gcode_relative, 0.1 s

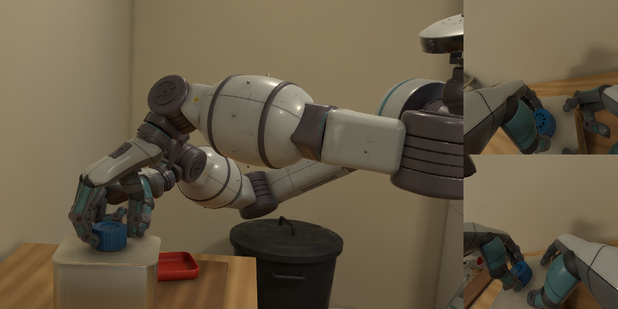R 888 -52 180, 29 80 -52, 94 -33 1, 42, tips 26 14 153, 24 100 155, 9 54 91. L 914 11 199, 0 -1 -100, -98 -19 0, 52, tips 19 -19 153, 30 -92 155, 6 -90 154. Camera 1112 974 528, -40 -90 -19, -92 39 6

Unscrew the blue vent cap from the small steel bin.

T1 G91 G1 X0.0 Y0.0 Z0.0 A0.0 B0.0 C0.0 S47.8
T2 G91 G1 X-0.3 Y0.6 Z0.1 A-0.1 B0.0 C11.5 S37.1
